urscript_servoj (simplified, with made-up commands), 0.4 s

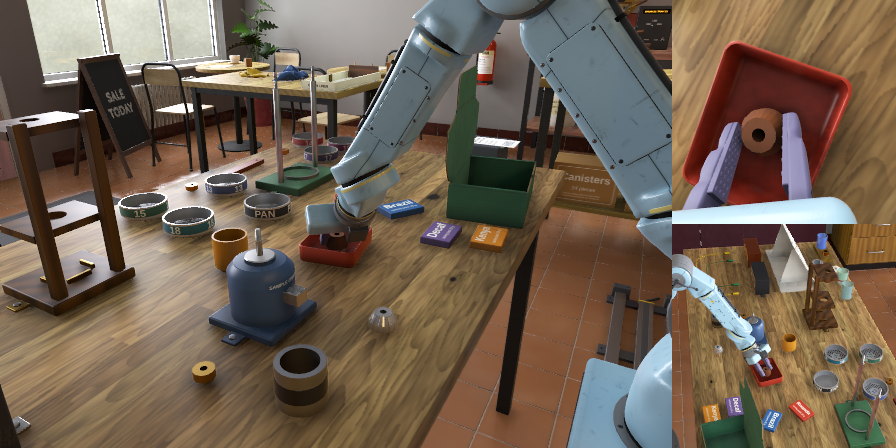R joints 7 34 1 116 -97 28 -63, 593 -136 28, 42 -45 -79, -74 -67 -1, 35. Torso joints 410. Camera 181 581 401, 48 -79 -39, -86 -52 -1
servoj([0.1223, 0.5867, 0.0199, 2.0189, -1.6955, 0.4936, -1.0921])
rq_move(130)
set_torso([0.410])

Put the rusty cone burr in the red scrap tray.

servoj([0.1177, 0.6005, 0.0154, 2.0256, -1.7410, 0.4906, -1.0370])
rq_move(164)
